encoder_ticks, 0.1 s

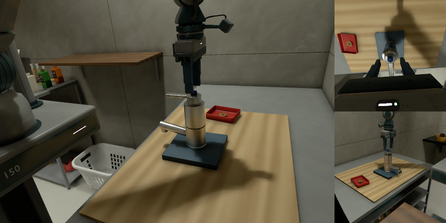R joints -31 28 2 101 0 51 31, 486 275 219, -1 0 -100, 3 -100 0, 56. Torso joints 584. Base. Camera 681 -249 392, -43 81 -40, 90 43 -10
1690,2367,2066,3196,2044,2632,2405,56,584,0,0,2048

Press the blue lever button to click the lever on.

1690,2380,2065,3204,2043,2612,2406,56,584,0,0,2048
